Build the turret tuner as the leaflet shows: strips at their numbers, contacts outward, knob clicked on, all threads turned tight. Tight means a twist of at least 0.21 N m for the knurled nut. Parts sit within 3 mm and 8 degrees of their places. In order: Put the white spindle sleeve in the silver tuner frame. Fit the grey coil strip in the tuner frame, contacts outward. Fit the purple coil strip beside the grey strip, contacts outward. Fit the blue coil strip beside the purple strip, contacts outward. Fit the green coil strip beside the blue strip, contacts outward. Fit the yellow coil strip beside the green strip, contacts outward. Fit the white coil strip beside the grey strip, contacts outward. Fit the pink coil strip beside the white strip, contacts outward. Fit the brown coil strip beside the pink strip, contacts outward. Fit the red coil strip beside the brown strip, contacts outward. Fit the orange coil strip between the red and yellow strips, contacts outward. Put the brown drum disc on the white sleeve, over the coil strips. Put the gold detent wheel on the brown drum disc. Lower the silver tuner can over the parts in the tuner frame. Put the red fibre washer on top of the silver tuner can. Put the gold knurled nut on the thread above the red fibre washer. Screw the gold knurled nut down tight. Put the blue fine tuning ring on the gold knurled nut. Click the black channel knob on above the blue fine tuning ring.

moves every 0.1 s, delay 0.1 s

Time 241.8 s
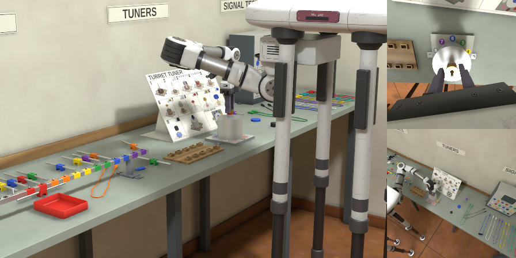C514 R538636858500600500527500596035e486564786

R499500500500462500500
R500500500500481500500
hold
R501500500500499500500
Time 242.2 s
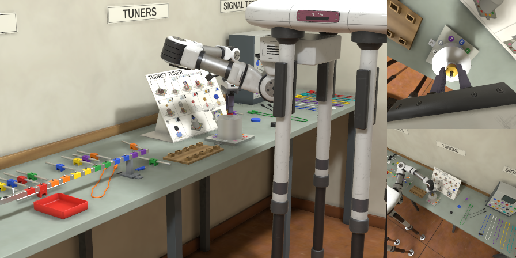C514 R537636859500600500481500598027e486564786

hold
R501500500500500500495
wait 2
R501500500500509500500
R501500500500520500500
R501500500500535500500
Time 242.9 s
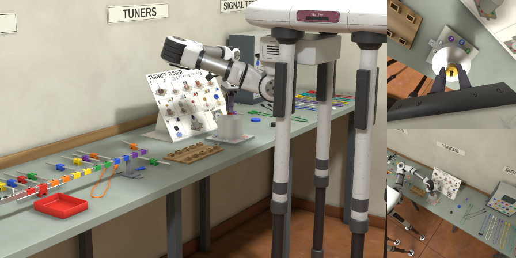C514 R537636859500600500484500599026e486564786

R501500500500547500500
R501500499500553500500
R500500499500552500500
R500500499499539500500
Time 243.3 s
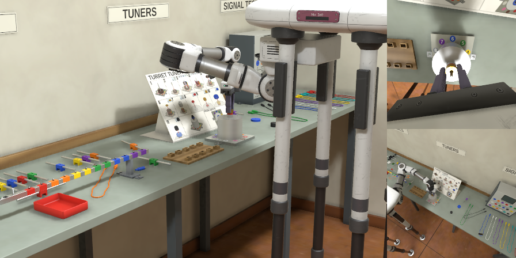C514 R538636859500600500544500590026e484568787

R500500499499526500500
R499500499500520500500e498509500
R499500499500518500500
R499500499499518500500
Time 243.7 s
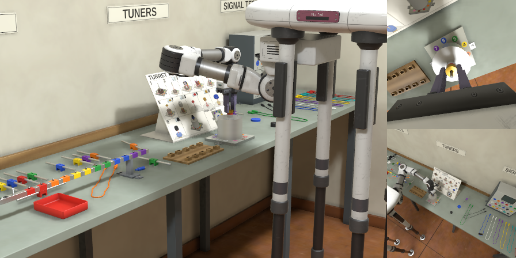C514 R538636859500600500578500562025e483572787

R499500499499520500500
R499500499500532500500
R499500499500545500500
R499500498499552500500
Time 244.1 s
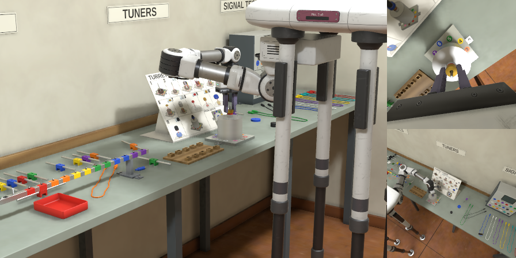C514 R538636859500600500595500533025e483574787

R499500498499551500500
R499500498500540500500
R498500498500527500500
R498500498499519500500
